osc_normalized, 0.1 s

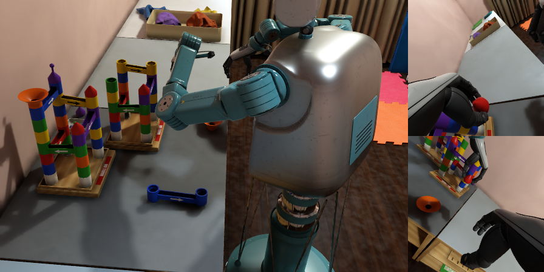R 460 -251 899, 0 0 -100, 87 50 0, 57, tips 15 11 124, 21 82 126, 4 83 126. L 566 -19 919, 1 0 -100, -91 42 -1, 31, tips 15 -22 124, 21 -69 126, 4 -68 125. Base. Camera -381 1066 1663, 50 -66 -57, -78 -63 4

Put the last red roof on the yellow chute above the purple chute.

[0.000, 0.000, 0.000, 0.000, 0.000, 0.000, -0.19, 0.000, 0.000, 0.000, 0.000, 0.000, 0.000, 0.000, 0.000, 0.000, 0.033, 0.048, 0.138, 0.000, 0.000, 0.000, 0.66, 0.000, 0.000, 0.000, 0.000, 0.000, 0.000, 0.000, 0.000, 0.000, 0.000, 0.000, 0.000]
